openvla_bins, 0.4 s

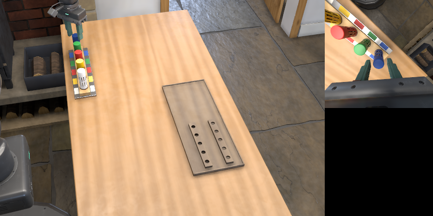R -346 -291 1608, -1 71 71, -86 -36 35, 41. Base. Camera 1040, 0 -71 -71

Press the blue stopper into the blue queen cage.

127 105 100 128 128 128 96 128 128 128
